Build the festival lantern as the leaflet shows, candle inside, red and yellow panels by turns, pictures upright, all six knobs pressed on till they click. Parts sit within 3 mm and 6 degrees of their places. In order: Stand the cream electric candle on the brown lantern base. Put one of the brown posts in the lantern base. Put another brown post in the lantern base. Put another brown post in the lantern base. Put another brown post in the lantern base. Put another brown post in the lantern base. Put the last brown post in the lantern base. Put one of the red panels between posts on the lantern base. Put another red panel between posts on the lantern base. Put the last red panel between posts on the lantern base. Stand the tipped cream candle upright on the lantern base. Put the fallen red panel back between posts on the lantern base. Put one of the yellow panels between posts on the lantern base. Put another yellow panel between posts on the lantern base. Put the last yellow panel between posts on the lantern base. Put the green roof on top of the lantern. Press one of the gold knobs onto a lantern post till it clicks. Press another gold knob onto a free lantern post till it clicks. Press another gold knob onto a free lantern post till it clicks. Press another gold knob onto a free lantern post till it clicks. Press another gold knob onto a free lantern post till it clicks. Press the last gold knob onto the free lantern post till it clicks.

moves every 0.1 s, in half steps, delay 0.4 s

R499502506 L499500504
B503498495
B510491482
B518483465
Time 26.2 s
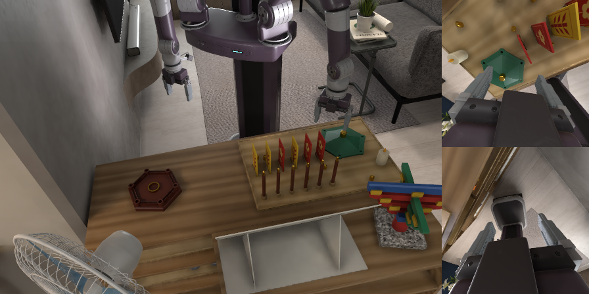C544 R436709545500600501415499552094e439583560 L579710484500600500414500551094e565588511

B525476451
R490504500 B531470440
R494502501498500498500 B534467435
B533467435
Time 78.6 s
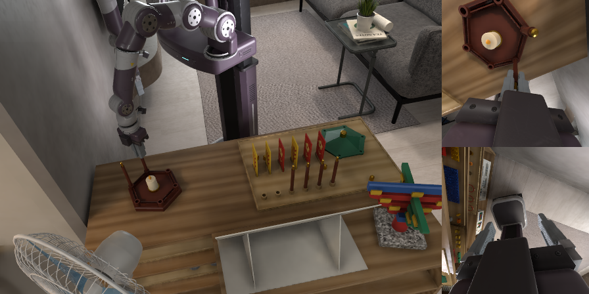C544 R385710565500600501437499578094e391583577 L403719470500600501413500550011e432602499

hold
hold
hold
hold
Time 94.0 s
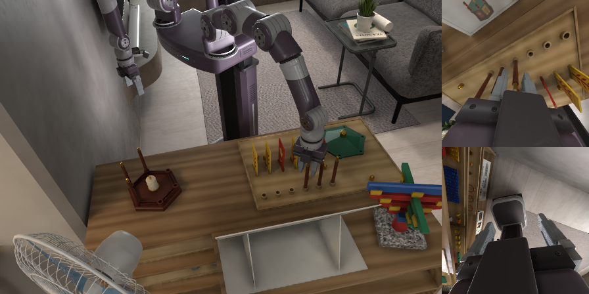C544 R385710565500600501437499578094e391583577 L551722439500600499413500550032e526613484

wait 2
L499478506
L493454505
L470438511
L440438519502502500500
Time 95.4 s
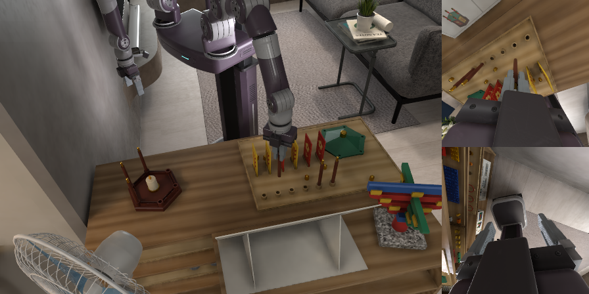C544 R385710565500600501437499578094e391583577 L522707445501600500414501551011e508592487

L392502529
L392502529
L394502527
L392504529
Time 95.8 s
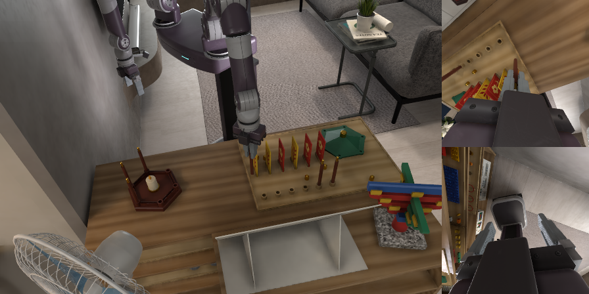C544 R385710565500600501437499578094e391583577 L499707451501600500414501551011e494587487

L392502527
L394502527
L392502529
L392504529
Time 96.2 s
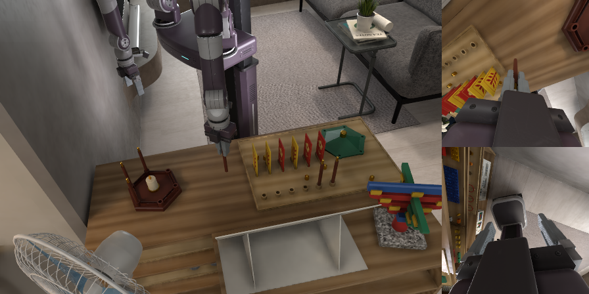C544 R385709565500600501437499578094e391583577 L476708456501600500414501551011e479586488

L392504527
L394504527
L396502528
L405502525
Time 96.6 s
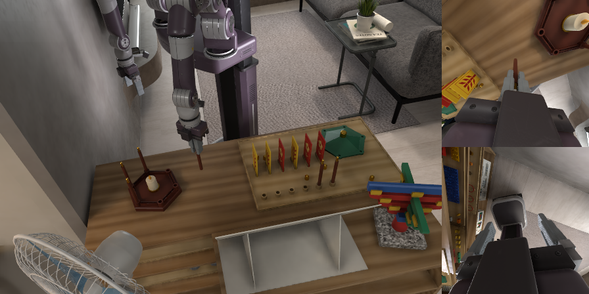C544 R385709565500600501437499578094e391583577 L455708461501600500414501550011e467586491

L426504520
L451508514500500500500
L474512508
L493516505
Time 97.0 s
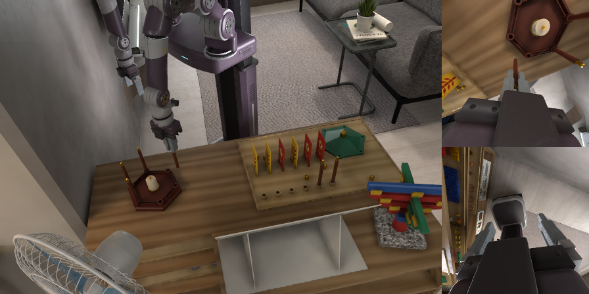C544 R385710565500600501437499578094e391583577 L430709466501600500414500551011e449589496

L499514504
L501510504
hold
hold
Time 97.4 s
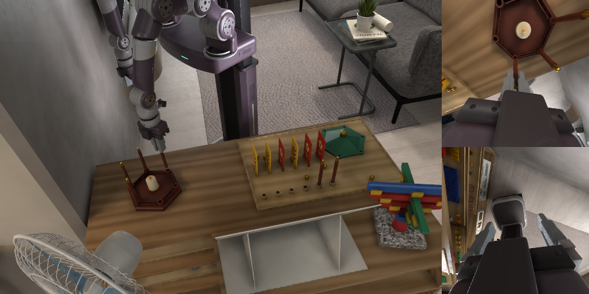C544 R385709565500600501437499578094e391583577 L423711468501600500414500551011e445592497

hold
L503500505
L505502505
L504508503
L501514504
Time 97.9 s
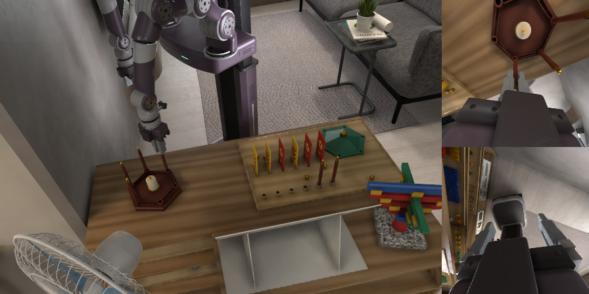C544 R385710565500600501437499578094e391583577 L424712468501600500414500551011e444593497

L501516504
L501514504
L501508504
hold
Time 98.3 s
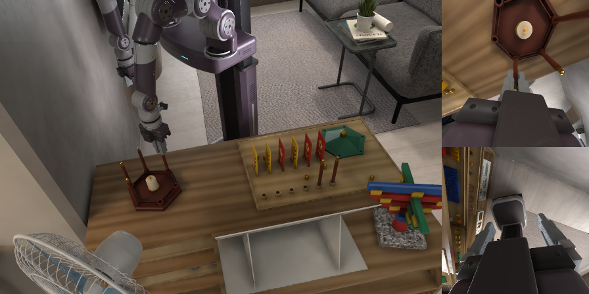C544 R385709565500600501437499578094e391583577 L424714468501600501414500551011e444594496

hold
L499510504
L499520504
L501516504
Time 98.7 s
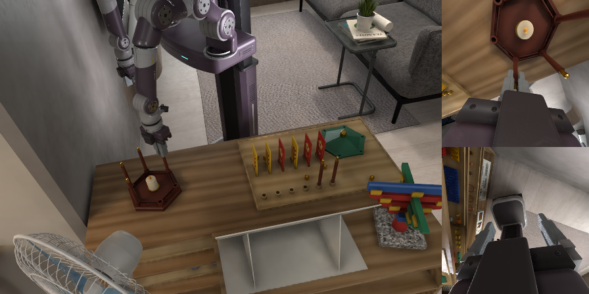C544 R385710565500600501437499578094e391583577 L424716468501600500414500551011e444595495

L502508502500500502521
hold
hold
hold
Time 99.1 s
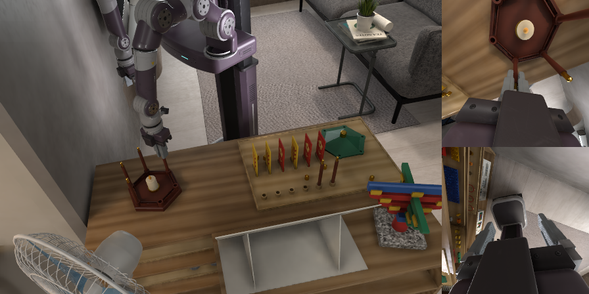C544 R385710565500600501437499578094e391583577 L424719468501600500414500551011e443598495

hold
hold
hold
hold
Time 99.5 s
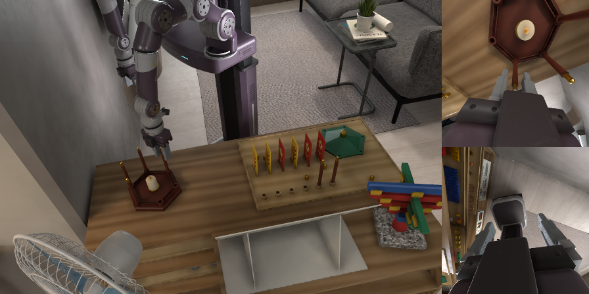C544 R385709565500600501437499578094e391583577 L424719468500600501414500551032e443598494

hold
hold
hold
hold
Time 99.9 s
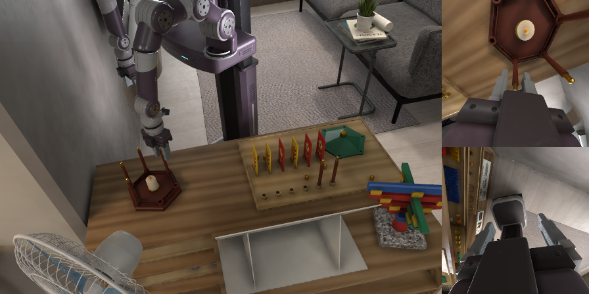C544 R385709565500600501437499578094e391583577 L424719468500600500414500551032e443598494

L501478504
L501454504
L506426503
L516410501
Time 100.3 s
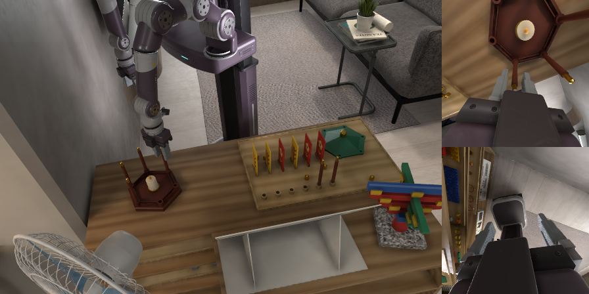C544 R385710565500600501437499578094e391583577 L424719468500600500414500551032e443598494

L545426495500498498500
L575456490
L596480485500498498500
L606496483500496498500
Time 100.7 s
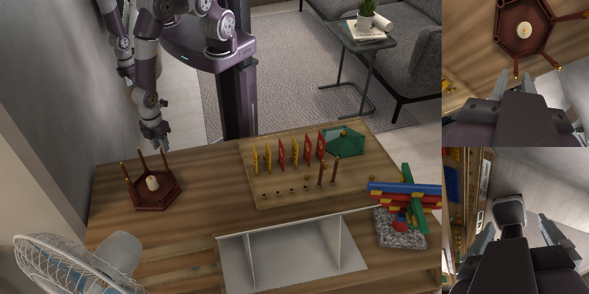C544 R385710565500600501437499578094e391583577 L426705468499600500414499551032e448586499

L610502484
L610502484500496500500
L612502484
L612502484498496498500
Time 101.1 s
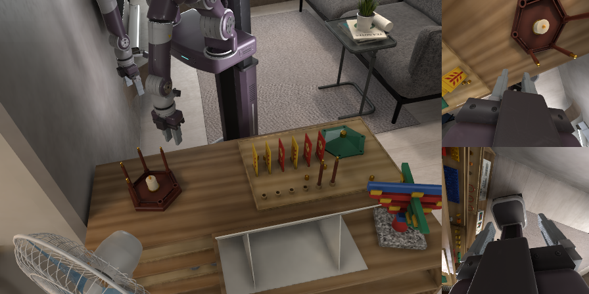C544 R385709565500600501437499578094e391583577 L445699464500600500413500549032e461580498

L612502484
L612502484500498498500
L612502484500496498500
L612502482
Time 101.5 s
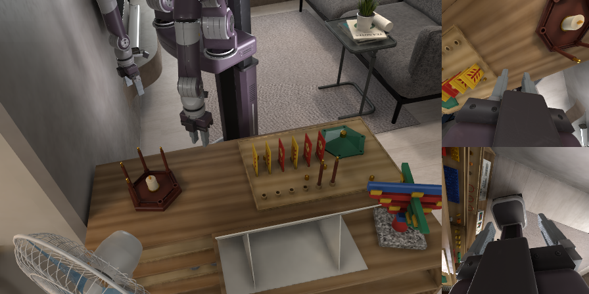C544 R385709565500600501437499578094e391583577 L465699460499600500412499547032e472579495

L612502484500496498500
L612502484
L612502484498496498500
L612502482
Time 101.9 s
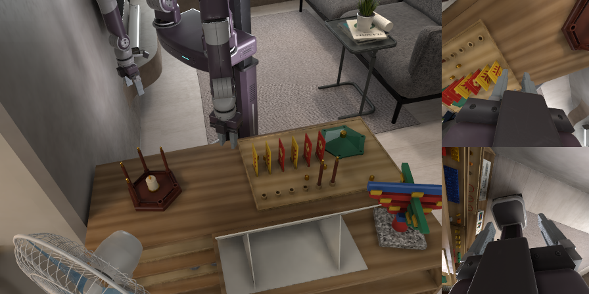C544 R385710565500600501437499578094e391583577 L489699455499600500411499545032e486580493

L612502482499496496500
L612504484
L612504484500496498500
L612506484
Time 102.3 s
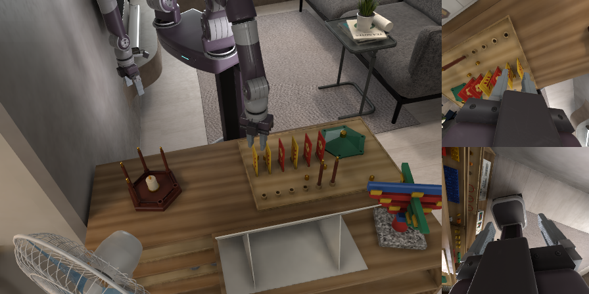C544 R385709565500600501437499578094e391583577 L513699451499600500410499543032e501583492

L612510484498496498500
L610516484498496498500
L600532486
L583550491498498498500
